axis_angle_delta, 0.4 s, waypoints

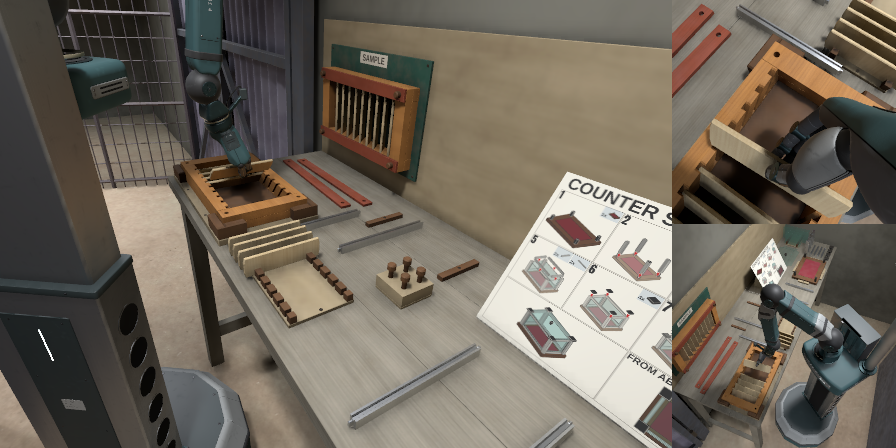R 322 -250 99, 67 14 -73, -57 -54 -62, 2, tips 16 38 124, 21 56 125, 4 55 126. Base. Camera -636 -565 482, 87 5 -49, 8 -100 3

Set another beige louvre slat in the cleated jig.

position: 0.5 0.5 -2.2; rotation: 0.06 -0.54 -0.84 3.6; gripper: 0.0; thumb: 0.0 1.1 -0.4; index: -0.1 -0.7 -0.3; middle: -0.1 -0.5 -0.2
base: 0.0 0.0 0.0
